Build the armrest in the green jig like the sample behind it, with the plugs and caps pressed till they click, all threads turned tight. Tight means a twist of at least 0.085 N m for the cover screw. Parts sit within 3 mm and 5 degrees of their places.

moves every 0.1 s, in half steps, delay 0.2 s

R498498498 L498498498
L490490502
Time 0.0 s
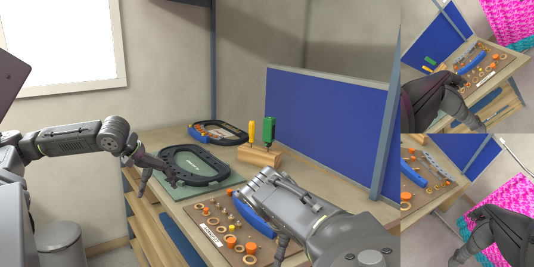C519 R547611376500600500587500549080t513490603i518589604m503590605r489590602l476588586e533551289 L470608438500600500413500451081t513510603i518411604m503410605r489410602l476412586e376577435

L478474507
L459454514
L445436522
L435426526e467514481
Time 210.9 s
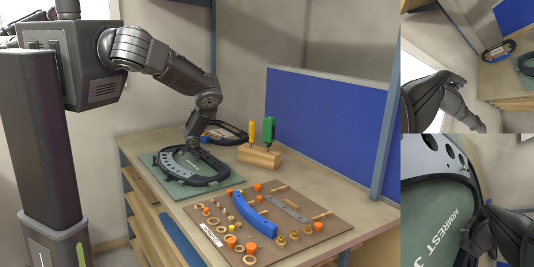C519 R495648581542588522454500589000t514531591i516545592m505536563r492534555l482533550e506554504 L371532606501600501446501416081t513510603i518411604m503410605r489410602l476412586e300520549

Rt501502497i501496497m500500497r500500498l500500498
hold
Rt500504498m500500497r500500497
Rt500504499m500500497l500500498
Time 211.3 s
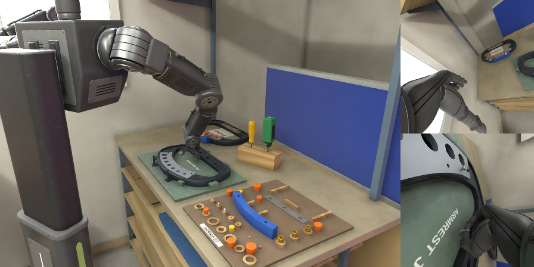C519 R495648581542588522454500589000t515531590i516544591m505537560r492534554l482533549e506554504 L371532606501600501446501416081t513510603i518411604m503410605r489410602l476412586e300520549

hold
Rm500500498r500500498l500500498
hold
hold
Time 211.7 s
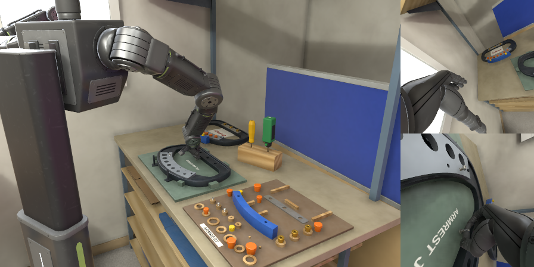C519 R495648581542588522454500589000t514532590i516544591m505537557r492534552l482533547e506554504 L371532606501600501446501416081t513510603i518411604m503410605r489410602l476412586e300520549

R496494494498500504500m500500499r500501498l500501499
R490488490494500512500
R481488481487500524500
R471492475483500533500
R465498471478500541500
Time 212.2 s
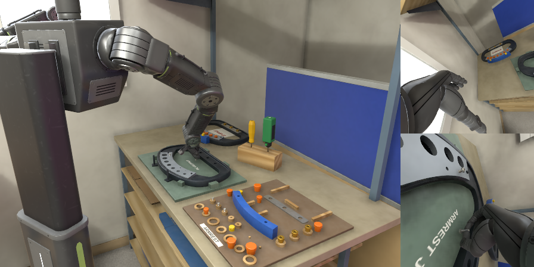C519 R494647580538590520454500589000t514532590i516544591m505537556r492535550l482534545e507552504 L371532606501600501446501416081t513510603i518411604m503410605r489410602l476412586e300520549

R463500471476500543500
R463502471476500543500
R467502473479500539500
R477502479485500529500
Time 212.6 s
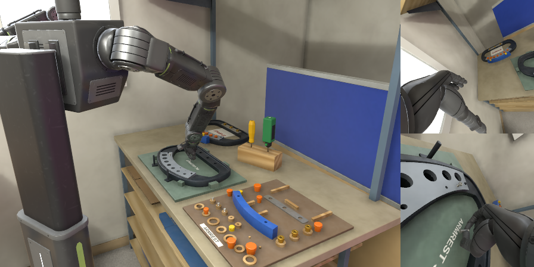C519 R487648575515599507454500589000t514532590i516544591m505537556r492535549l482534545e508548506 L371532606501600501446501416081t513510603i518411604m503410605r489410602l476412586e300520549

hold
hold
hold
hold
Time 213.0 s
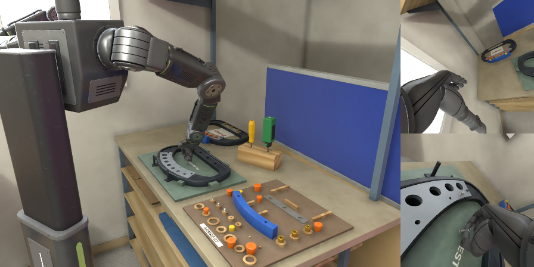C519 R484648573505600502454500589000t514532590i516544591m505537556r492535549l482534545e507546508 L371532606501600501446501416081t513510603i518411604m503410605r489410602l476412586e300520549

hold
R502502498
R504506500
R508508500
R510508502
R512508502
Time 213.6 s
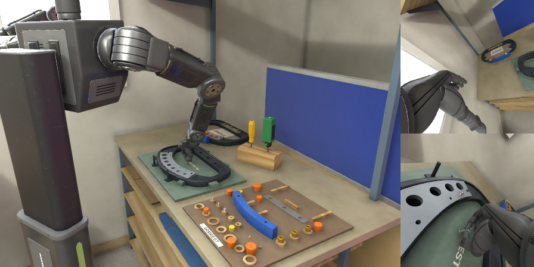C519 R484649573505600502454500589000t514532590i516544591m505537556r492535549l482534545e507547508 L371532606501600501446501416081t513510603i518411604m503410605r489410602l476412586e300520549

R512510502
R510512502
R510512502
hold
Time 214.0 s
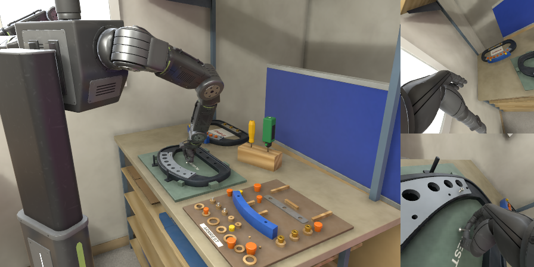C519 R486651574505600502454500589000t514532590i516544591m505537556r492535549l482534545e505548509 L371532606501600501446501416081t513510603i518411604m503410605r489410602l476412586e300520549

Rt502503499
Rt501502499i500498499
hold
hold
